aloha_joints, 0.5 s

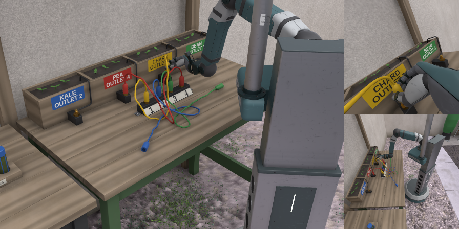R joints -41 68 98 -60 75, 539 472 942, 15 91 -38, 99 -16 2, 15, tips 15 27 124, 22 58 126, 4 58 125. Torso joints 768. Base. Camera -1224 363 1783, 85 4 -53, 6 -100 1
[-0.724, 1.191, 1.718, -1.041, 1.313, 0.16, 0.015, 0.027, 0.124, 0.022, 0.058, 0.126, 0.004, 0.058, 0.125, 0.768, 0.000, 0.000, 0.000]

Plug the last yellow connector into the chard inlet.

[-0.725, 1.200, 1.713, -1.034, 1.311, 0.01, 0.021, 0.072, 0.103, 0.018, 0.027, 0.110, 0.005, 0.043, 0.118, 0.767, 0.000, 0.000, 0.000]
